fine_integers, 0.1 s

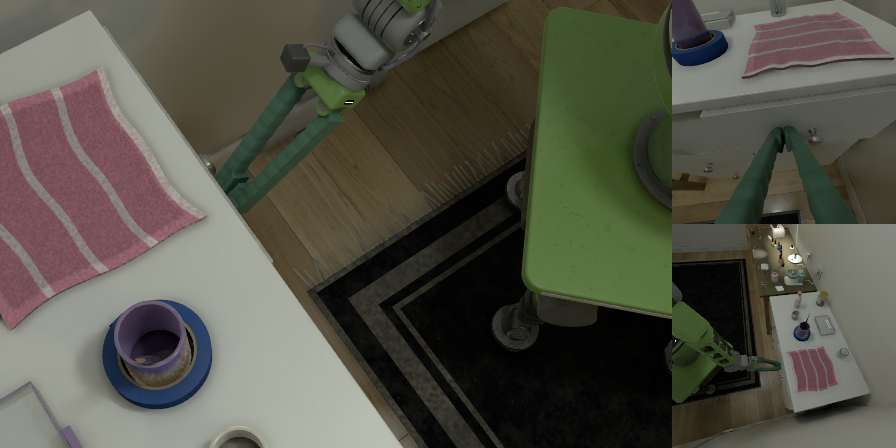R 717 281 705, 49 49 -72, 71 -71 0, 0. Camera 592 751 1755, -1 -40 -92, -98 -17 8
71698,28142,70478,-24753,-10258,-9914,0

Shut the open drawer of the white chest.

72811,29188,70570,-24693,-10253,-10025,2
